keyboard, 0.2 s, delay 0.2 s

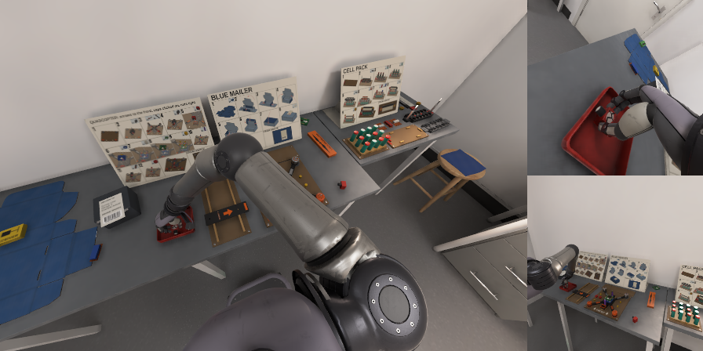R -330 639 212, 0 100 0, -95 0 -32, 24, tips 13 19 105, 20 55 105, 5 55 105, -9 36 47. Base. Head -22 55. Camera 665, 0 82 57, 100 0 0

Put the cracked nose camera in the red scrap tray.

> z7 thumb 1 -3 0 index 0 3 0 middle 0 3 0
